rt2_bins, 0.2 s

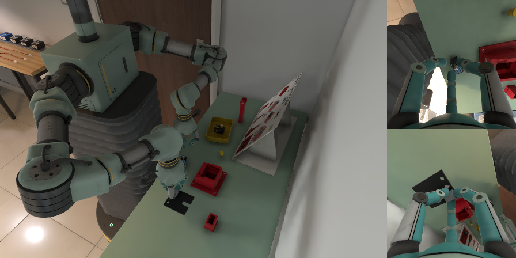R 410 -261 159, 0 0 -100, -37 93 0, 12, tips 0 -14 146, 11 6 146, -13 7 146. L 352 7 92, -1 0 -100, 99 17 -1, 24, tips 0 20 146, 17 -10 147, -17 -10 147. Base. Camera 639 -656 860, -26 68 -69, 94 33 -3

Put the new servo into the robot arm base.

0 128 128 128 128 128 128 255 128 128 128 128 128 128 128 128 128 128 117 132 128 128 128 213 128 128 128 128 128 128 128 128 128 128 128 128
